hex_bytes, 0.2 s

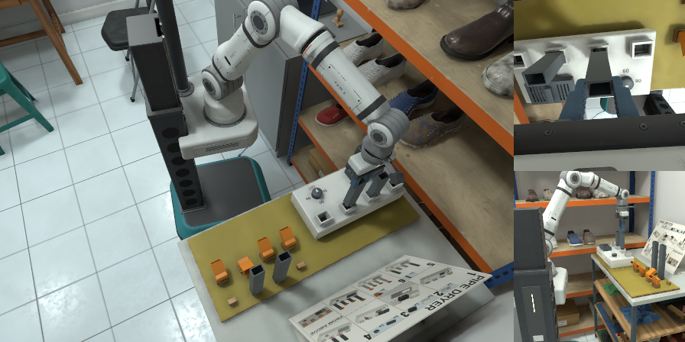R 300 805 483, 0 100 0, -89 0 -45, 31. Base. Camera 1044, 2 84 53, 100 -2 0

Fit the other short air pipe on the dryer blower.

81F7F88387F481A800FFF800800800
